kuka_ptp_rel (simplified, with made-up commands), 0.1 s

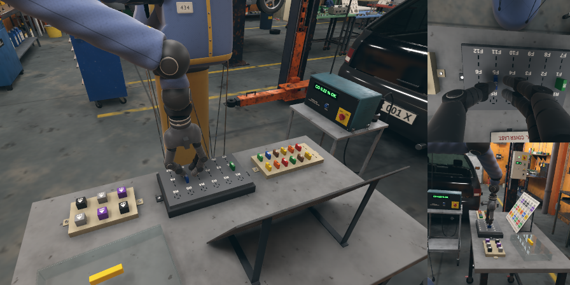R joints 101 44 -122 114 -62 -1 70, 666 -238 91, -2 6 -100, 4 100 6, 12, tips 0 -17 176, 15 17 178, -15 17 178. Torso joints 824. Base. Camera 1257 -404 620, -75 33 -57, 40 92 0

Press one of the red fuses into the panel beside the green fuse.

PTP_REL {A1 -0.47, A2 -1.75, A3 1.01, A4 0.06, A5 -0.41, A6 -0.05, A7 1.93}
GRIP(12.4)
SET_base({forward 0.1, left 0.0, turn_left 0.04})
